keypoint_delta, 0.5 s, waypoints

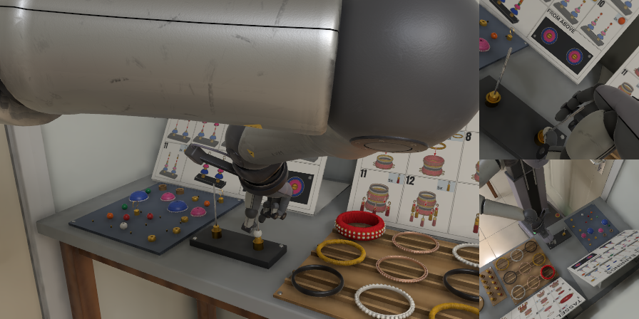R 18 295 607, -22 97 14, 55 0 84, 9, tips 15 23 91, 15 53 92, 6 37 56, -8 35 50. Base. Camera 1143, -1 29 96, 100 3 0

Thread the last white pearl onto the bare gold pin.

R443432523498500495503500503t499500500i500502500m500499505r500499505 B500500500
